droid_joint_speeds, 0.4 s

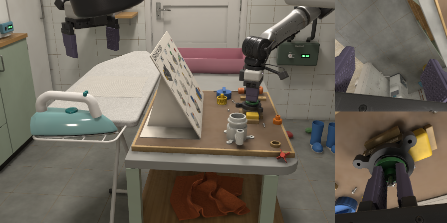R joints 54 35 -104 107 -132 69 -124, 355 -131 91, 1 1 -100, -47 88 0, 16. L joints -6 78 2 121 78 -93 30, 360 466 351, 0 0 -100, 0 -100 0, 94. Torso joints 598. Base. Camera -378 854 523, 72 -59 -38, -64 -77 -1

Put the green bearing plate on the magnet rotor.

[-0.01, -0.01, 0.00, -0.03, -0.01, -0.02, -0.01, 1.00, -0.01, 0.00, 0.01, 0.00, 0.00, 0.00, 0.00, 0.00, 0.000, 0.000, 0.000, 0.000]
